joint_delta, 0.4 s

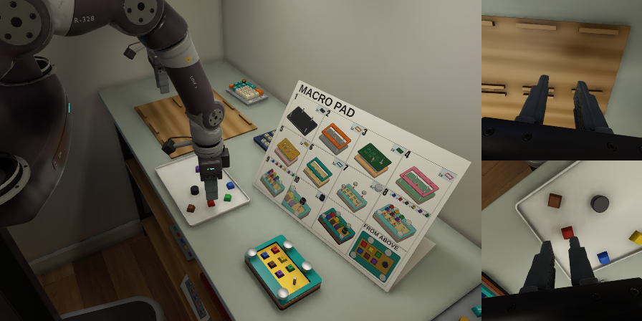R joints -25 46 37 77 -1 21 32, 423 -20 60, -1 -1 -100, 10 99 -1, 23. L joints 40 43 22 95 0 21 -31, 365 442 120, -1 -1 -100, -15 99 0, 36. Torso joints 867. Base. Camera 321 -674 683, 20 75 -63, 96 -27 -1

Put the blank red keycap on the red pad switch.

R487537501474515487452500 L500500500501501500499500 B500500500
